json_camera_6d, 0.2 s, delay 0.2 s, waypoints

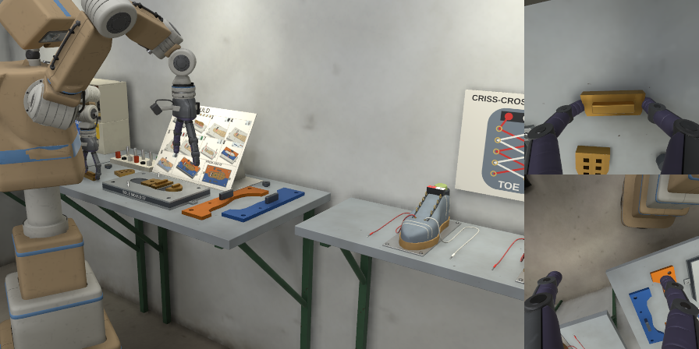R -198 -53 1403, 0 96 27, -47 -24 85, 126, tips 0 -74 146, 0 74 147. L -654 -2 2075, 0 96 28, -70 -20 69, 72, tips 0 47 146, 0 -42 146. Base. Camera 593, 0 -96 -28
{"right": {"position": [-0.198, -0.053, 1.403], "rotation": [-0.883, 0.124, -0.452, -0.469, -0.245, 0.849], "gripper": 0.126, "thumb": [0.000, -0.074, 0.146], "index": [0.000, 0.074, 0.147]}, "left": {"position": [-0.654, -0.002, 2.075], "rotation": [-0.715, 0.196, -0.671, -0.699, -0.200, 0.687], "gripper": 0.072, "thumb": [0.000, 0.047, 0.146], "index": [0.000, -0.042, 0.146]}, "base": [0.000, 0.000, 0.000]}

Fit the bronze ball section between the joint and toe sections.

{"right": {"position": [-0.198, -0.053, 1.402], "rotation": [-0.883, 0.125, -0.452, -0.469, -0.245, 0.849], "gripper": 0.126, "thumb": [0.000, -0.074, 0.146], "index": [0.000, 0.074, 0.147]}, "left": {"position": [-0.614, -0.023, 2.038], "rotation": [-0.832, 0.155, -0.533, -0.555, -0.229, 0.800], "gripper": 0.057, "thumb": [0.000, 0.021, 0.142], "index": [0.000, -0.007, 0.137]}, "base": [0.000, 0.000, 0.001]}
